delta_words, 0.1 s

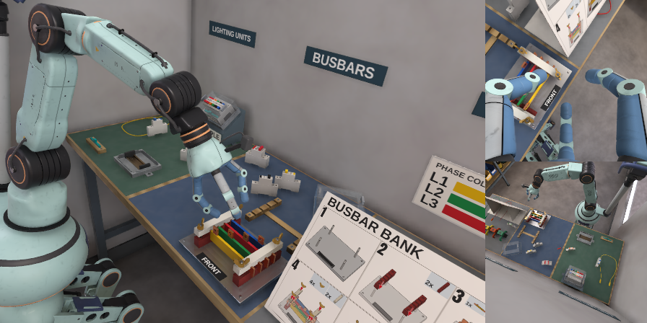R 16 419 542, 49 84 -24, -63 16 -76, 59, tips 0 -38 147, 33 19 147, -33 19 147. Base. Camera 654, 5 50 87, 100 -9 0

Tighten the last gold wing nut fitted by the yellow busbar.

done
